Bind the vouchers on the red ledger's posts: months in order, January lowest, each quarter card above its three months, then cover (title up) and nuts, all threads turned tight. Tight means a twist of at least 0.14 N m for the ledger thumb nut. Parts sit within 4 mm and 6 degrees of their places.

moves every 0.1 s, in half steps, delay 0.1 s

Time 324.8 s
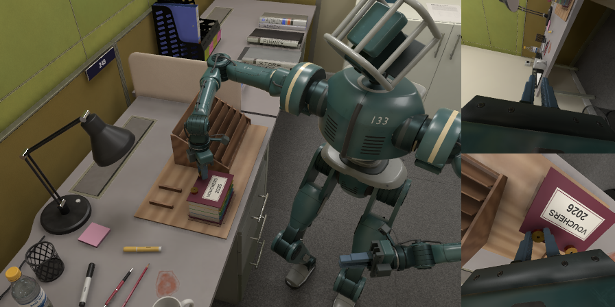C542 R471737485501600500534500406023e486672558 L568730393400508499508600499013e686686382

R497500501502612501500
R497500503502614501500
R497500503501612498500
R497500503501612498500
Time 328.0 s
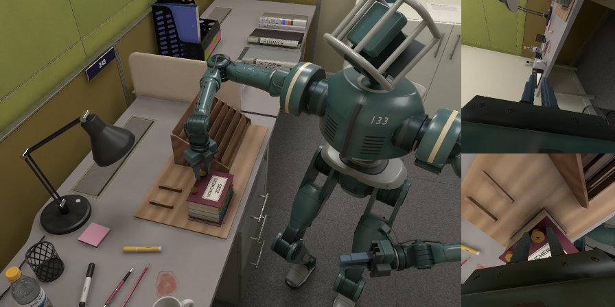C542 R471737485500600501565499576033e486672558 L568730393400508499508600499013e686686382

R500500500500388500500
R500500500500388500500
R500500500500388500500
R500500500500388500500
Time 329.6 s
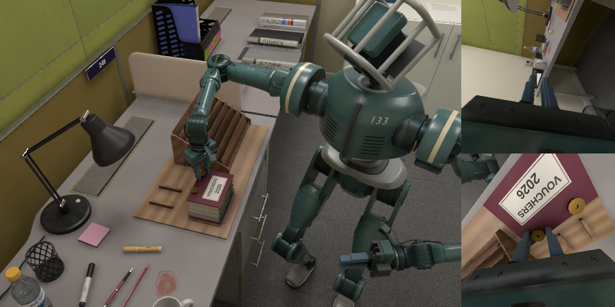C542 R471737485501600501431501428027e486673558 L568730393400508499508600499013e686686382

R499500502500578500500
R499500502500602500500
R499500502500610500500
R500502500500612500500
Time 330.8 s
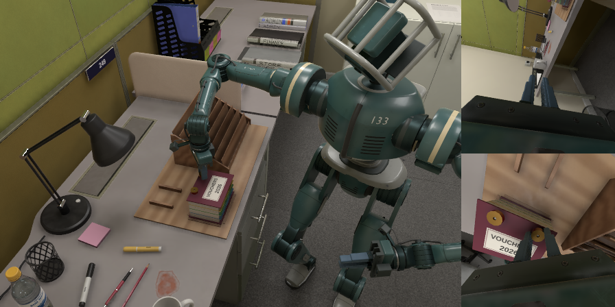C542 R471737485501600500469500595025e487672558 L568730393400508499508600499013e686686382

R497500501500558500500
R497500503502558501500
R497500503502558501500
R497500503500556500500
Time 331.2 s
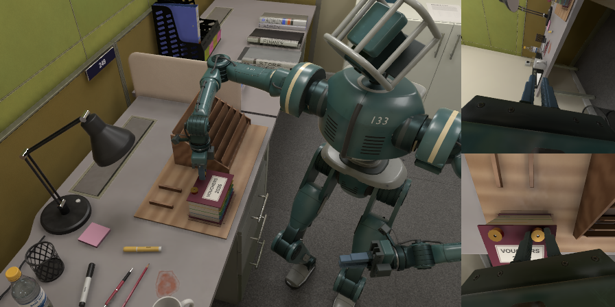C542 R471737485501600500511500599025e486673558 L568730393400508499508600499013e686686382

R497500503500558500500
R497500503503558499500
R498500504502556501500
R498500504502556501500
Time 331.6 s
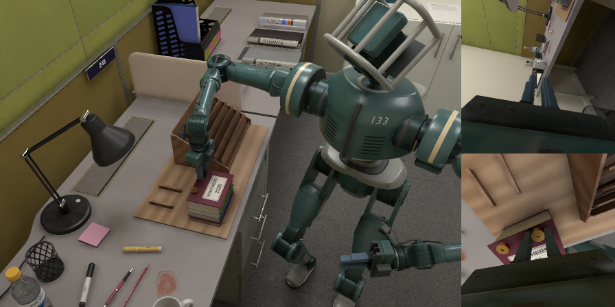C542 R471737485501600500551499586025e486673558 L568730393400508499508600499013e686686382

R498500504502558501500
R498500504502556501500
R498500504502542501500
R500500500500482500500
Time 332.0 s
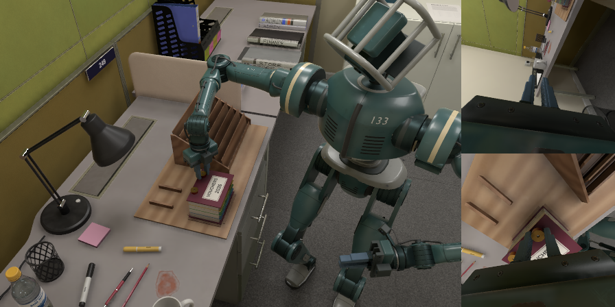C542 R471737485501600500580499560025e486673558 L568730393400508499508600499013e686686382

hold
hold
hold
hold
R500500500500522500500
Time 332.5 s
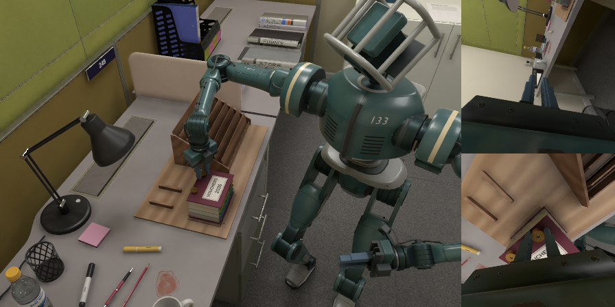C542 R471737485501600500573499568024e486673558 L568730393400508499508600499013e686686382

R500500500500542500500
R500500500500534500500
hold
hold
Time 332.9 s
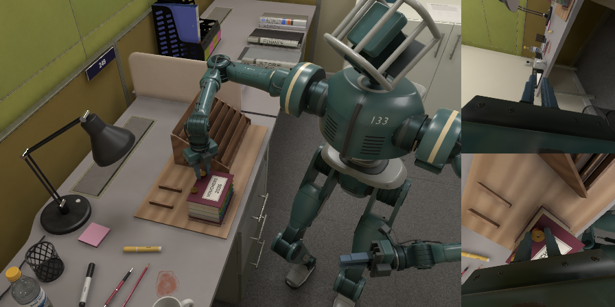C542 R471737485501600500584499554025e486673558 L568730393400508499508600499013e686686382

R500500500500502500515 L500500500500500500540
R500498500500498500511 L500500500500500500540
R500490500500484500500 L500500500500500500540
R500480500500468500500 L500500500500500500540
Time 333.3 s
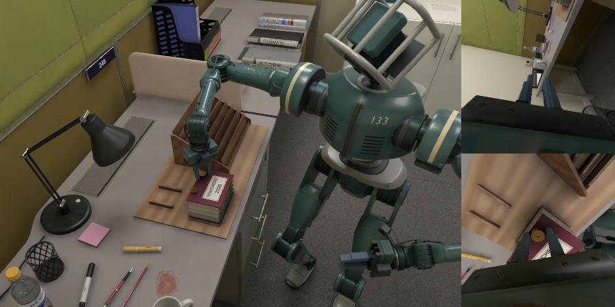C542 R471737485501600500584499554036e486673558 L568730393400508499508600499025e686686382

R502468501500446500500 L500500500500500500536
R504456502500426500534
R508450506500418500500
R513450510500416500500
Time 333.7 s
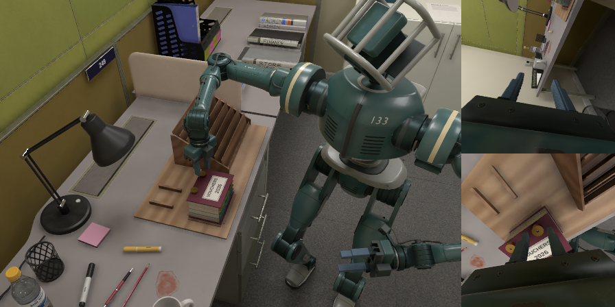C542 R471730485501600500558499581040e487671558 L568730393400508499508600499061e686686382

R516448513500416500500
R516446513500416500500
R515452515501422498500
R512460512501434498500
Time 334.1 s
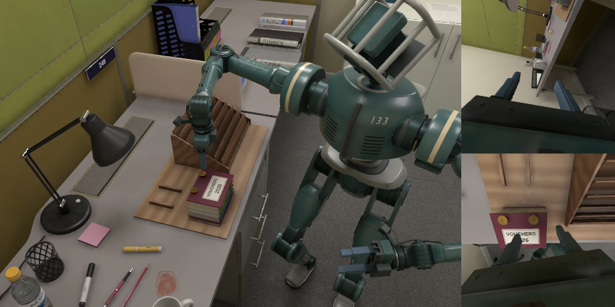C542 R474719487501600500500500600070e489664561 L568730393400508499508600499070e686686382

R510472508500454500500
R507482505500470500500
R503492503
R500498500
